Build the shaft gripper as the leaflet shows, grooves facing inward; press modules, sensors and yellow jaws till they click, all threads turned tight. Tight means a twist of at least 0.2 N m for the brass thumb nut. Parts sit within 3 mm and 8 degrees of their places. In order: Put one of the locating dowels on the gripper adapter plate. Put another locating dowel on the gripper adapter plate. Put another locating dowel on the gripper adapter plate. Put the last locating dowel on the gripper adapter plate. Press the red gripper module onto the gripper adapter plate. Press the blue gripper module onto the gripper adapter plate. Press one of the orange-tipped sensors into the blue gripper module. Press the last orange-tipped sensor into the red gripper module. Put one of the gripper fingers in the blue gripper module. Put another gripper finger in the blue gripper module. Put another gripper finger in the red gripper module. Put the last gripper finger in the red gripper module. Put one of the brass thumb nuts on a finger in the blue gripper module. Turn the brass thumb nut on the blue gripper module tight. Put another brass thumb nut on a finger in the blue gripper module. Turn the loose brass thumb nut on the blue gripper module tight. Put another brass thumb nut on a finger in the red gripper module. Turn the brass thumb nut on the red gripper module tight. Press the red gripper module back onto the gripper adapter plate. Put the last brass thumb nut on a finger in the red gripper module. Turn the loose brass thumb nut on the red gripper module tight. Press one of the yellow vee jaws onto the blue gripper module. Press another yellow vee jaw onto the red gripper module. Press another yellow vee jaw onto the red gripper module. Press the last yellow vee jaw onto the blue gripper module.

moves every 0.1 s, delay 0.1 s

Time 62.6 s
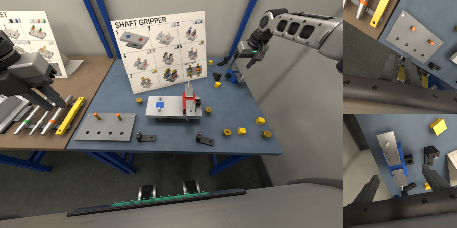C554 R586588388499597525400500495092e596526303 L421562302500600501594500533021e373521250 E494554

R498527504
R499528505501500500500
R500524504
R500517502
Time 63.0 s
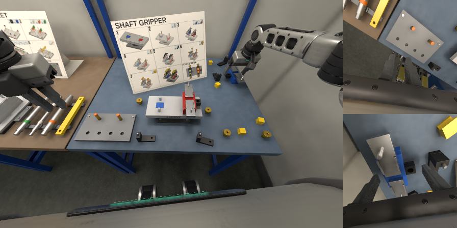C554 R585600390499597526400500495092e592531305 L421563302500600501594500533021e373521250 E494554

R500509501
hold
hold
R500499500500500500460
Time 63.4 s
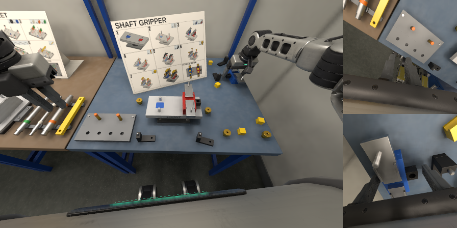C554 R585603390499597526400500495092e590534306 L421563302500600501594500533021e373521250 E494554

R500500500500500500460
R500500500500500500460
R500501500500500500490
R500501500500500500490
R500501500500500500490
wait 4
R498487499500499499500
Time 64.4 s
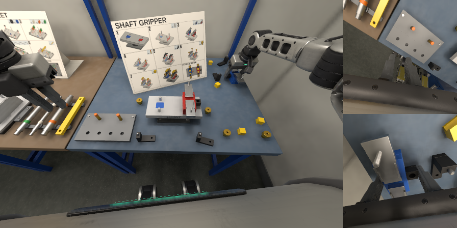C554 R585603390499597526400500495070e590534306 L421563302500600501594500533021e373521250 E494554

R495473497499496499500
R487459493499489497500
R478455487498481495500e510474494
R469458482496473494500e506475496
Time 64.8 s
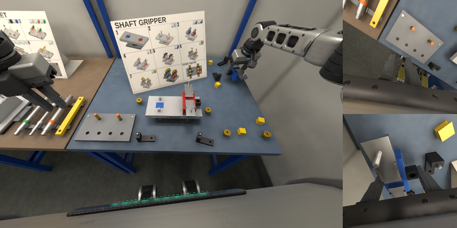C554 R583594388499597524401502487070e593529304 L421562302500600500594500533021e373521250 E494554

R464464478494467493500e501478498
R460469476494463493500e498483500
R458473474494461494500e496485501
R456476473494460495500e493487503
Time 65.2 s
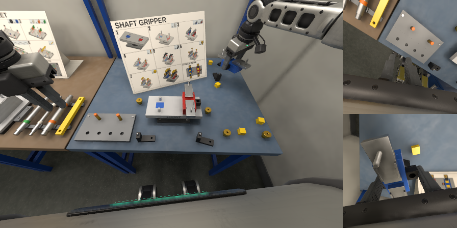C554 R568579380499599516418509444070e594520303 L421562302500600501594500533021e373521250 E494554

R455478473494459496500e490487504
R455480472494458497500e488488505
R455482472493458497500e484491507
R454483472493458498500e482492507
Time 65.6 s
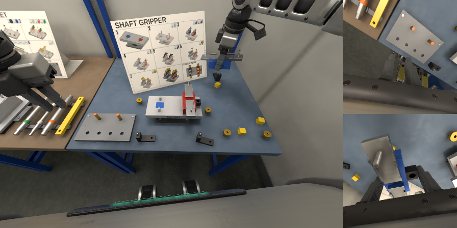C554 R550571368499600506465505406070e591515305 L421562302500600500594500533021e373521250 E494554

R453485472494458500500e480493508
R454486471494458502500e480496508
R455488471493458503500e478497508
R455491471493458503500e474498509
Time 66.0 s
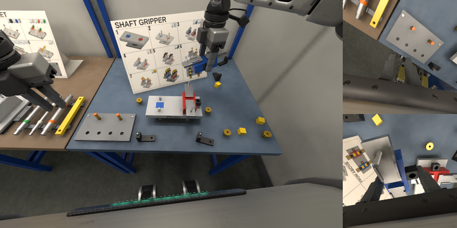C554 R530565356499600496527496404070e583512308 L421562302500600500594500533021e373521250 E494554

R454494471494458504500e473499508
R454498470494458506500e473505508
R455503470493459507500e472507507
R458511470493461508500
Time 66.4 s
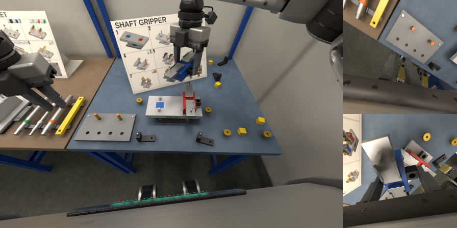C554 R510563343499599485579491440070e571513312 L421562302500600501594500533021e373521250 E494554

R462519472494465508500
R470527476496473506500
R479532482497482505500
R489530489499490503500e495515501
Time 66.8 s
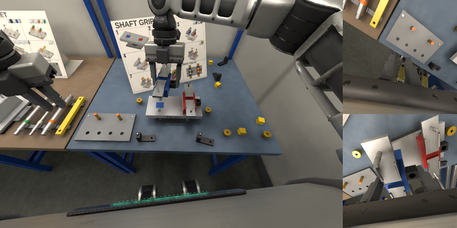C554 R493573330500597475600498491070e559522315 L421562302500600501594500533021e373521250 E494554

R496524494499495502500e500511500
R499512497e501505500
hold
hold
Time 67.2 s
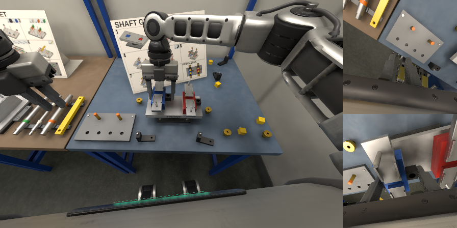C554 R491582328499596474600500498070e558525315 L421562302500600501594500533021e373521250 E494554

hold
hold
R500499500501501500500
R500500500
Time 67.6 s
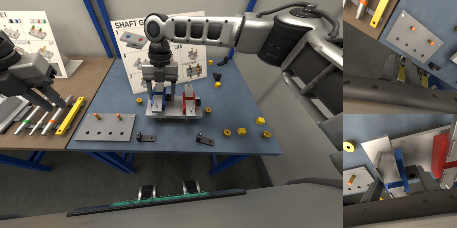C554 R491583328499597474600500497070e558525315 L421562302500600501594500533021e373521250 E494554

R501502500
R500503500500500501500
R500503500
R500503500
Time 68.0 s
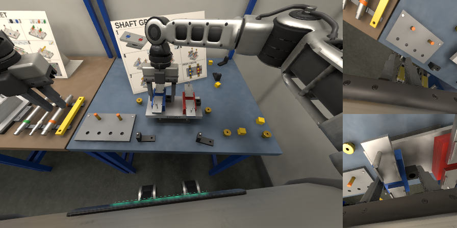C554 R491584328498597475600501496070e559526315 L421562302500600501594500533021e373521250 E494554

R500503500
R500503500
R500503500
R500504500
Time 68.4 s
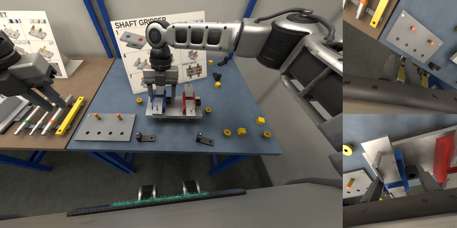C554 R491587328498597475600501497070e559527315 L421562302500600501594500533021e373521250 E494554

R500504500
R500503500
R500503500
R500505500
R500507500
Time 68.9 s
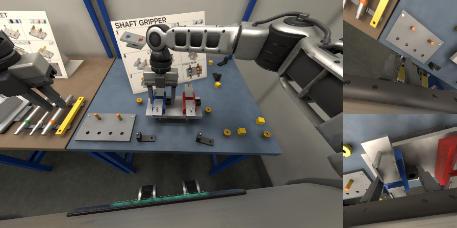C554 R491588328499597474600501497070e559528315 L421562302500600501594500533021e373521250 E494554

R500509500
R500512500
R500514500
R501498501
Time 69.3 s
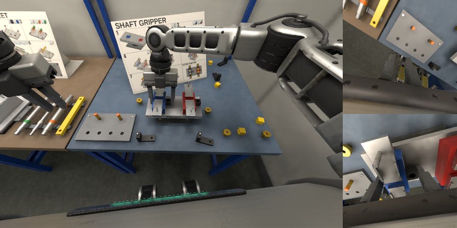C554 R491588328499597475600500497070e558529316 L421562302500600501594500533021e373521251 E494554

hold
hold
hold
R500498501
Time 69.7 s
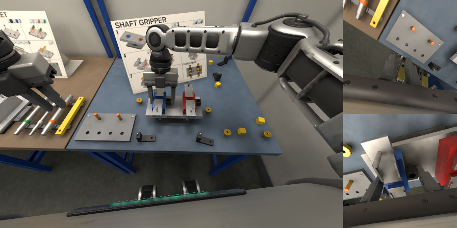C554 R491588328499597475600500497070e559529315 L421562302500600501594500533021e373521250 E494554

hold
hold
R501496501
hold
hold
hold
R500498500
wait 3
R501499500500500500512
R501498500
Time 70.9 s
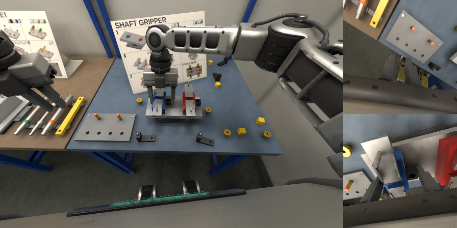C554 R491588328499597475600500497070e559529315 L421562302500600501594500533021e373521250 E494554

R501498500
hold
R500500500
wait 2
R500480503 L509500506500501500512
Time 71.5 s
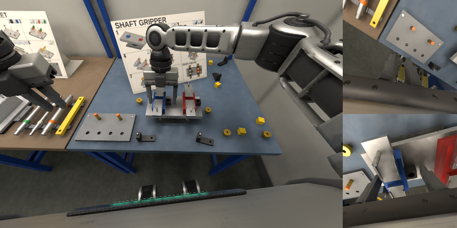C554 R491587328499597475600500497082e559528315 L421562302500600501594500533021e373521250 E494554

R502461504501500500500 L519502512500502500500
R511461503502501500500 L527513517500503500500
R522471499502502499500 L531526520500504500500
R534478495503503499500e535485494 L533534522500504500500
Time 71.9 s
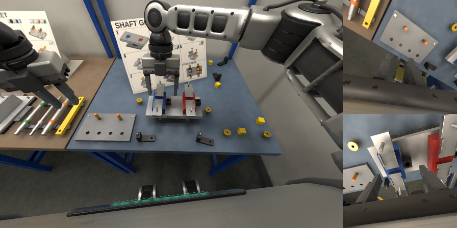C554 R493575329499597476600500496082e561523315 L428565307500600501595500531033e376521259 E494554

R544482492504504499500e544484490 L532537521500504500500
R549485491504505499500 L529537519501504500500
R550486491504505499500 L524536516501503500500
R550488490505504498500 L517532511501502500500
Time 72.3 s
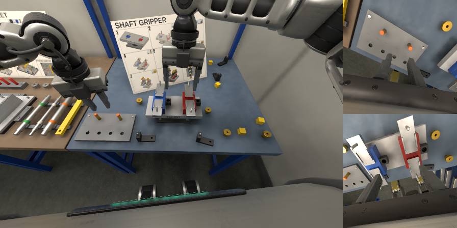C554 R513566326498598483599500489082e584516309 L443582316499600500597501524033e385527276 E494554

R550489490505504498500 L510525507
R550490490505505499500e545498471 L504513503
R551491490505505499500e543498467
R551493489504504499500e541501464 L499500500
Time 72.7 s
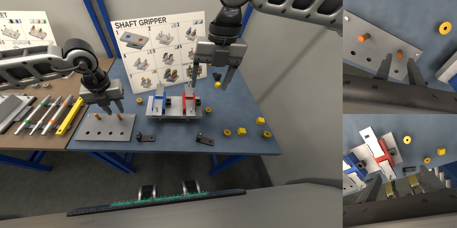C554 R535562321499600491598499482082e603515296 L447591319499600501597501523033e387531278 E494554

R550494490504504499500e539504461
R548497491504505499500
R543501492504504499500
R531507494503503499500
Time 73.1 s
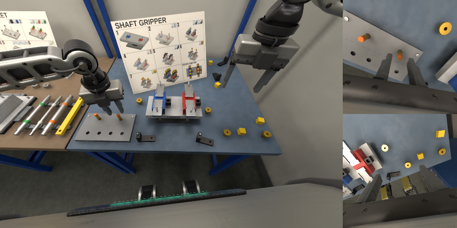C554 R556560317499600498597500476082e618518280 L447591319499600501597500523033e387531278 E494554

R520511496502502499500
R510508498 L500500500
hold
hold
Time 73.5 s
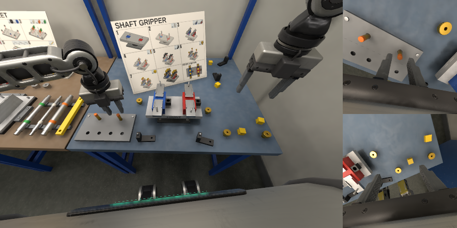C554 R563563316500600501596500473082e621520274 L447591319499600501597500523033e387531278 E494554

hold
L500508499499500499500
L501516499
L500517499
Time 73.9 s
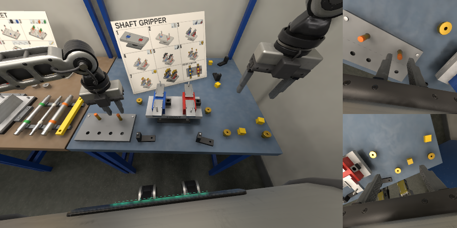C554 R563563316500600500596500474082e621520274 L447592319500600500597500523033e387531278 E494554

L500513500
L500507500
hold
hold
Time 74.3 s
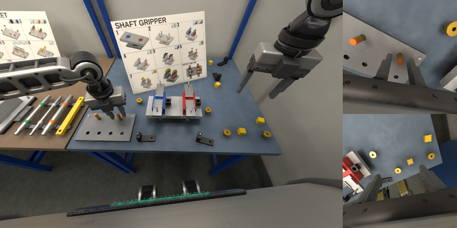C554 R563563316500600500596500474082e621520274 L447598318500600500597500523033e388534278 E494554

L500500500500500500466
hold
hold
hold
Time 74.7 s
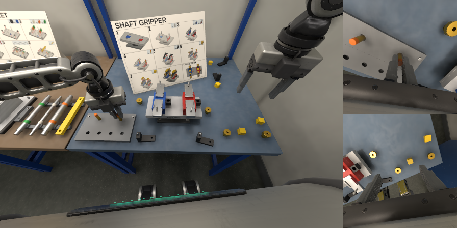C554 R563563316500600500596500474082e621520274 L447598318500600500597500523010e388534278 E494554

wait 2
L500492500
L501483500e501489502
L505473501500497500500
L510468502499492500500
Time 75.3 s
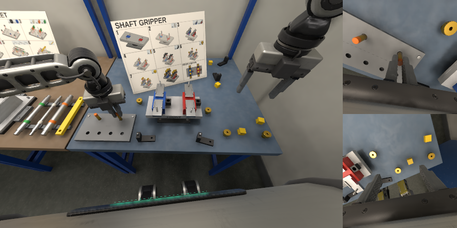C554 R563563316500600500596500474082e621520274 L447594318500600500597500523010e387531278 E494554

L521465504499484500500
L532465506500477500500
L540469508500471500500
L543474509500468500500
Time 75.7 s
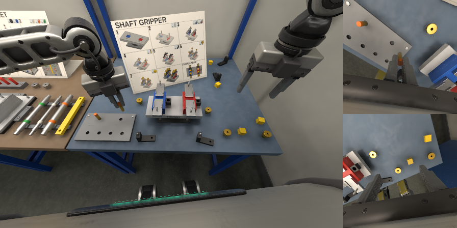C554 R563563316500600500596500474082e621520274 L456579320500600500590500544010e393525284 E494554

L546479509500466500500
L547482510501464500500
L548485510501463500500
L549489510501464500500
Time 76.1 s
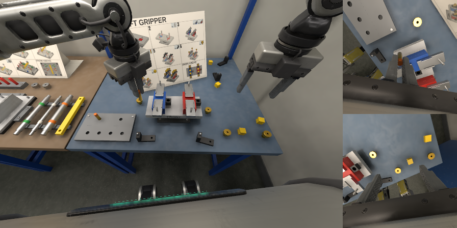C554 R563563316500600500596500474082e621520274 L475570324500600500557500582010e409520295 E494554

L545500509501467500500e543493515
L538509508501471500500e535497510
L524517506501481499500
L512520503500491499500
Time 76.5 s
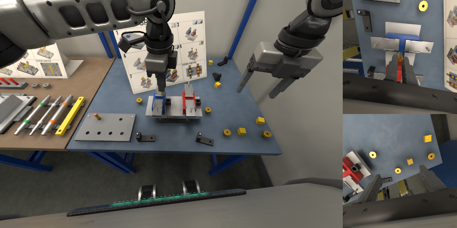C554 R563563316500600500596500474082e621520274 L496570328499600501508500600010e429518302 E494554

L503514501
L501505500500499500500
hold
hold
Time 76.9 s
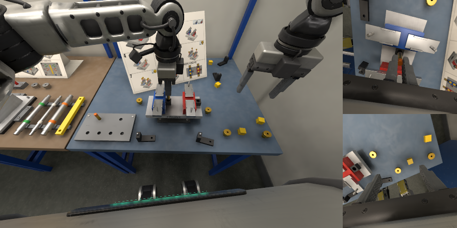C554 R563563316500600500596500474082e621520274 L497574328500600500503500600010e430520303 E494554

hold
L499500500
L498502499500500499500
L499504499
L499505500
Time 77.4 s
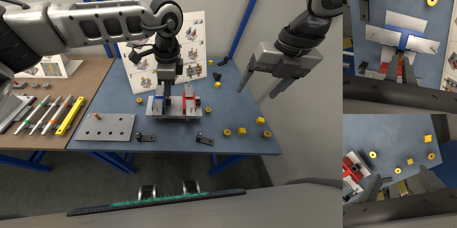C554 R563563316500600500596500474082e621520274 L497575328500600500503500600010e429520303 E494554

L500505501
L500506501
L500506500
L500506500
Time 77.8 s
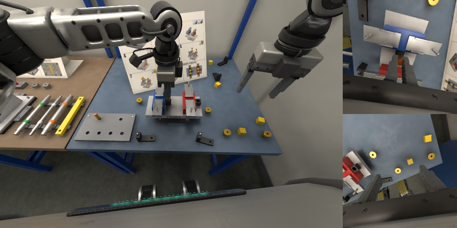C554 R563563316500600500596500474082e621520274 L497577328500600500503500600010e429521303 E494554

L500506500
L500506500
L500505500
L500505500
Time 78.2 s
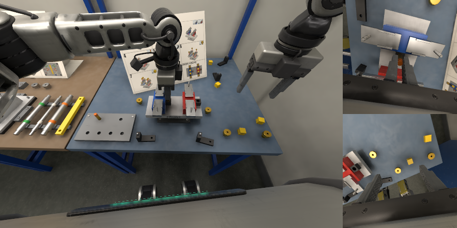C554 R563563316500600500596500474082e621520274 L497580328500600500503500600010e429523303 E494554

L500508500
L500510500
L500512500
L500514500
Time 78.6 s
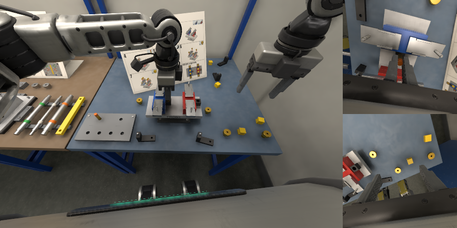C554 R563563316500600501596500474082e621520275 L497580329501600501503499600011e429523303 E494554

L500500501
hold
hold
hold
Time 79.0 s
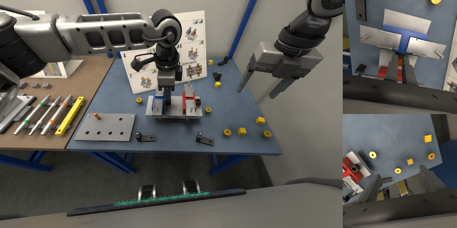C554 R563563316500600500596500474082e621520274 L497580328501600500503500600010e429523303 E494554

hold
hold
L499497500
L499496500
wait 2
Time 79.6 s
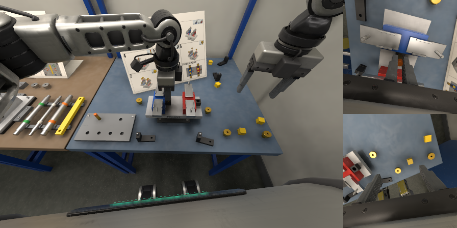C554 R563563316500600500596500474082e621520274 L497580328501600500503500600010e429523303 E494554

L500500500500500500500
hold
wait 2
L500499500500500500511
L499497500
